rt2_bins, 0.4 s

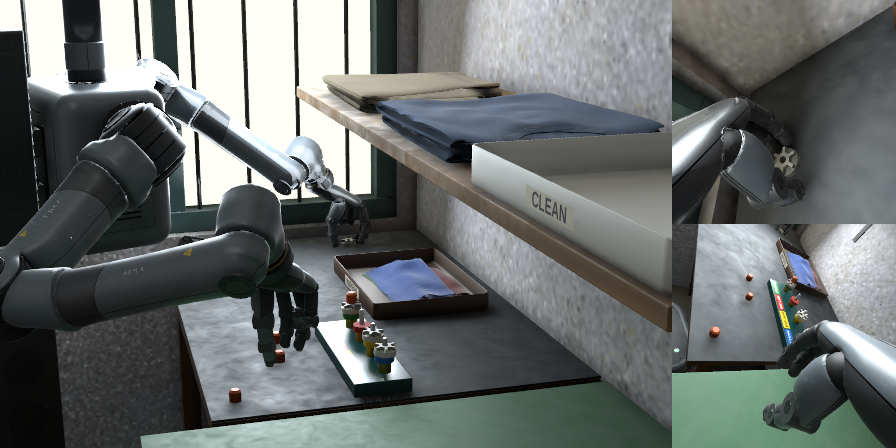R 137 -467 135, -1 -2 -100, 82 58 -2, 46, tips 16 16 124, 26 78 124, 6 78 124, -13 40 66. L 705 294 16, -1 0 -100, -100 1 1, 44, tips 17 -16 124, 26 -76 124, 6 -78 125, -13 -40 67. Base. Camera -443 -1588 633, 49 83 -26, 86 -51 -1

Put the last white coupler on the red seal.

0 128 128 128 128 128 128 134 128 128 128 128 128 128 128 128 128 128 128 128 128 128 128 128 128 128 170 128 124 128 128 130 128 128 132 128 128 128 128 128 128 128
